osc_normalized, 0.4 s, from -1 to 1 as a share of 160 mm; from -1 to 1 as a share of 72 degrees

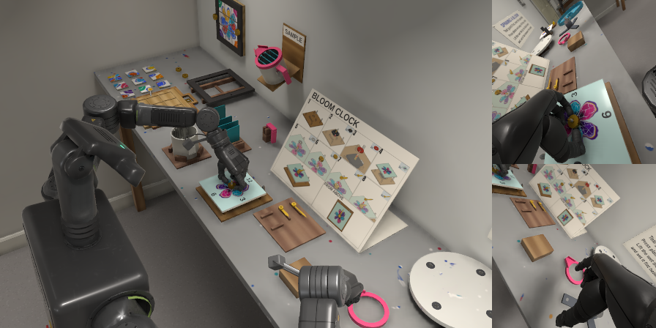R 435 -266 133, 0 0 -100, 91 42 0, 61, tips 15 -5 125, 15 99 125, 6 43 74, -10 41 65, -21 39 59. L 499 265 35, 0 1 -100, -32 95 1, 16, tips 17 -25 107, 18 -68 108, 7 -44 65, -10 -42 58, -22 -41 52. Base. Camera -8 -670 979, 40 67 -63, 86 -51 0

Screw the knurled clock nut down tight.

[-0.001, 0.000, 0.000, 0.000, 0.000, 0.000, -0.27, 0.000, 0.000, 0.000, 0.000, 0.000, 0.000, 0.000, 0.000, 0.000, 0.000, 0.000, 0.000, 0.000, 0.000, 0.000, -0.010, 0.006, -0.003, 0.005, 0.002, 0.460, 0.70, 0.000, 0.000, 0.000, 0.000, 0.000, 0.000, 0.000, 0.000, 0.025, 0.001, 0.006, 0.024, 0.006, 0.015, 0.026, 0.000, 0.000, 0.000]
